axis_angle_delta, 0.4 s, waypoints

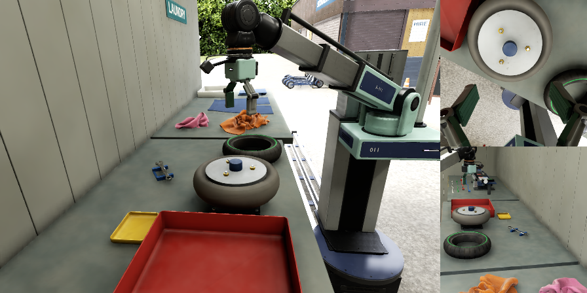R 462 -580 273, 0 0 -100, -82 -58 0, 96. Base. Camera 1135 -547 429, -93 -12 -36, -12 99 -3

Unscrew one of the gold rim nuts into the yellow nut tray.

position: 0.2 0.5 -1.4; rotation: 0.00 0.00 -1.00 15.2; gripper: 5.6
base: 0.0 0.0 0.0
